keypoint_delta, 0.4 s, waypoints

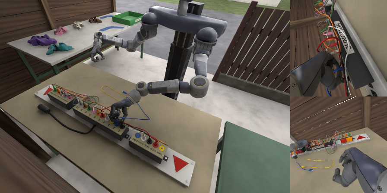R -320 561 955, 60 57 -56, -69 0 -73, 11, tips 18 28 106, 18 65 108, 7 43 75, -10 41 66, -22 39 59. L -121 608 415, -11 45 -88, 99 2 -11, 1, tips 17 -34 107, 18 -55 110, 6 -45 63, -10 -43 56, -22 -42 51. Base. Camera 1482, 4 70 72, 100 -6 0

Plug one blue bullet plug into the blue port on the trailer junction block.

R500500499503500504497500497t500500500i500500500m500500500r500500500l500500500 L500496496497519511506519509t502488493i504515490m500501501r500500500l500500500
